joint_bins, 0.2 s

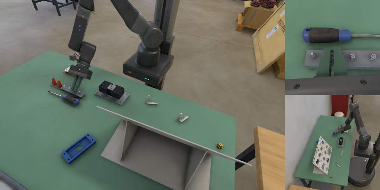R joints 47 50 104 103 41 32, 485 -223 36, 78 11 -62, 14 -99 0, 4. Torso joints 506. Base. Camera 852 330 612, -64 -28 -71, -46 88 7

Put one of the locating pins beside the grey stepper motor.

127 122 129 123 126 136 0 128 128 128 128
